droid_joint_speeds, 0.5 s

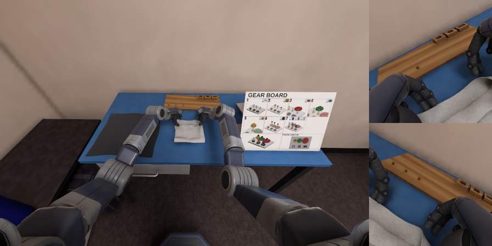R joints -9 50 15 43 14 -51 -13, 721 -89 871, 8 31 -95, 98 13 12, 35, tips 15 22 124, 24 71 125, 6 72 125, -10 40 66, -21 39 60. L joints 1 51 -27 42 33 -44 7, 716 36 871, 7 -31 -95, -98 15 -12, 34, tips 15 -22 124, 24 -72 125, 6 -71 125, -10 -41 66, -22 -40 59. Torso joints 614. Base. Head 0 46. Camera 116 0 1476, 69 0 -72, 0 -100 0

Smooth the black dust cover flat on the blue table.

[0.02, 0.16, -0.01, -0.27, -0.01, 0.10, -0.01, 0.64, 0.000, 0.000, 0.000, 0.000, 0.000, 0.000, 0.000, 0.000, 0.000, 0.000, 0.000, 0.000, 0.000, 0.000, 0.000, -0.09, 0.17, 0.03, -0.29, 0.09, 0.09, -0.09, 0.64, 0.000, 0.000, 0.000, 0.000, 0.000, 0.000, 0.000, 0.000, 0.000, 0.000, 0.000, 0.000, 0.000, 0.000, 0.000, 0.000, 0.000, 0.000, 0.000, 0.00, 0.00]
